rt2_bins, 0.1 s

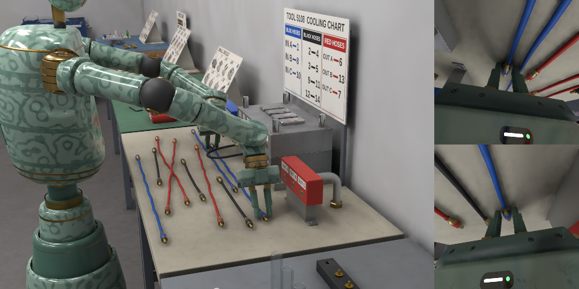R 544 -518 17, -1 -43 -90, 100 -1 0, 23. L 548 89 15, 0 43 -90, -100 0 0, 24. Base. Camera 128 -1771 656, 22 92 -32, 97 -24 -4

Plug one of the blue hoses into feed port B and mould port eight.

0 128 128 128 128 128 128 254 128 128 128 128 128 128 255 128 128 128
